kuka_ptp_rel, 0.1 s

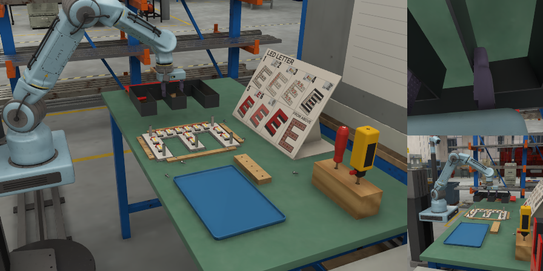R joints 24 29 34 99 -38 67 -89, 561 1 114, 0 0 -100, -100 3 0, 57. Torso joints 441. Base. Camera 122 -1405 622, 36 83 -42, 92 -39 1

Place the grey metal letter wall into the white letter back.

PTP_REL {A1 2.38, A2 0.07, A3 -0.39, A4 -0.27, A5 0.00, A6 -0.11, A7 -3.04}
GRIP(48.0)
